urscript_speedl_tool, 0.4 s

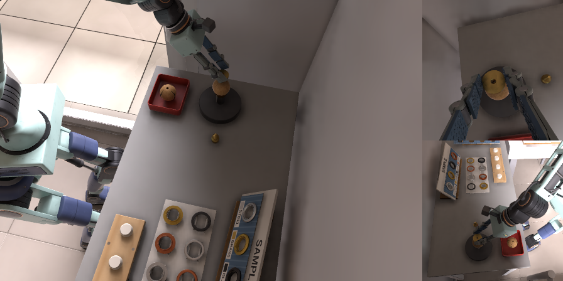R 42 765 625, 57 81 -10, -16 -1 -99, 36. Camera 952, 2 89 46, 100 -2 0

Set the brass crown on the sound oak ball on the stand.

speedl(in_tool([-0.012, 0.001, 0.019, 0.00, 0.00, 0.00]), a=5)
rq_move(197)
